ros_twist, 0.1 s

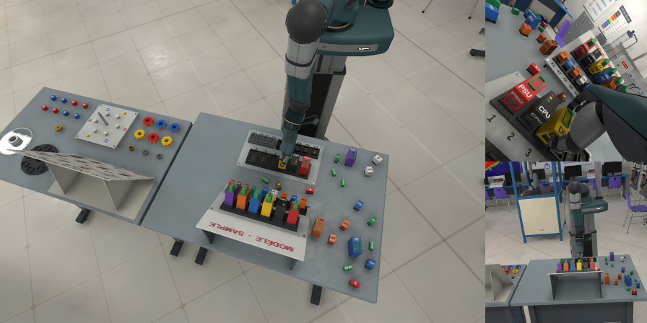R 416 -134 69, -1 -15 -99, 98 -19 2, 35, tips 15 12 124, 15 79 125, 7 45 63. Base. Camera 1026 -186 1044, -51 -10 -86, -11 99 -5

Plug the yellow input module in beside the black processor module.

twist: {linear: {x: 0.005, y: 0.010, z: 0.054}, angular: {x: 0.00, y: 0.00, z: 0.00}}
gripper: {position: 0.045}
thumb: {thumb_x: 0.000, thumb_y: -0.064, thumb_z: 0.000}
index: {index_x: -0.001, index_y: 0.070, index_z: 0.000}
middle: {middle_x: 0.000, middle_y: -0.008, middle_z: 0.027}
cmd_vel: {linear: {x: 0.000, y: 0.000}, angular: {z: 0.00}}
